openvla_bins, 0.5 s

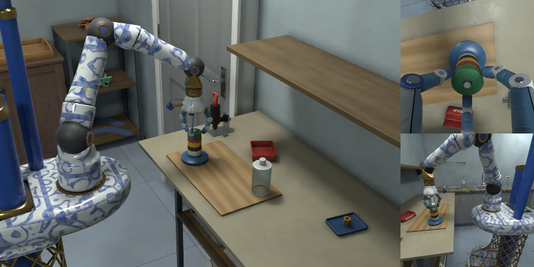R -21 -7 1782, 0 88 48, 23 -47 85, 52, tips 0 -34 146, 30 17 146, -29 17 146. Base. Camera 982, 0 -88 -48

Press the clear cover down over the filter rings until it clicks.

128 119 122 128 128 128 140 128 120 128 134 132 128 122 132 128 128 128 128
